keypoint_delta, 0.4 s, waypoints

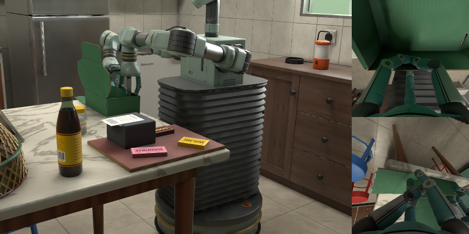R -294 416 1891, 4 91 -41, 53 -37 -77, 30, tips 0 34 130, 13 12 155, -15 8 156. L -183 400 1691, -1 100 0, -89 -1 45, 0, tips 0 5 145, 6 -3 145, -8 -6 146. Base. Camera 453, 1 27 96, 100 -2 0

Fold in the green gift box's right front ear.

R476510454529498494526491496t500500500i500500500m500500500 L500508500476501512527500486t500478485i473516476m529518476 B500500500
